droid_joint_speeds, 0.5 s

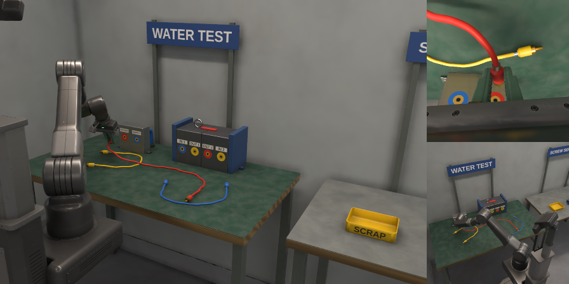R joints -36 58 59 -19 42 41, 716 336 85, 42 4 -91, -11 99 -1, 17. Torso joints 433. Base. Camera -797 -866 712, 87 37 -32, 40 -92 2

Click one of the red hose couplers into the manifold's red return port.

[0.02, 0.17, -0.34, -0.06, 0.23, 0.25, 1.00, 0.000, 0.000, 0.000, 0.000]
